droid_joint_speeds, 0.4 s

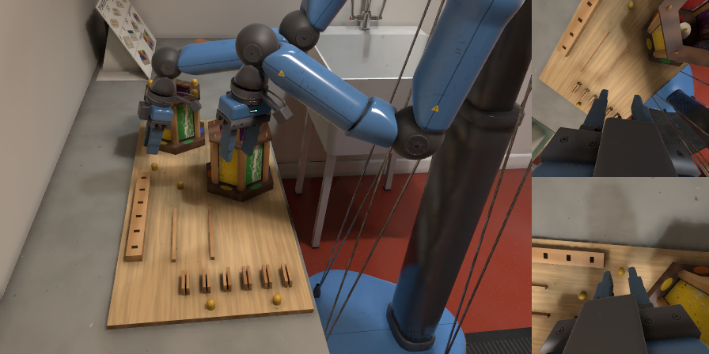R joints -3 26 59 3 -69 -13, 652 -170 84, 26 7 -96, 26 -96 0, 29. L joints -20 3 117 0 -111 -40, 453 84 221, 14 -5 -99, -86 -51 -9, 42. Torso joints 816. Base. Camera 521 884 726, -13 -81 -58, -99 13 4

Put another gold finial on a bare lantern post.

[0.00, 0.05, -0.26, 0.02, 0.20, -0.02, 0.70, 0.00, 0.00, 0.00, 0.00, 0.00, 0.00, 0.56, 0.000, 0.000, 0.000, 0.000]
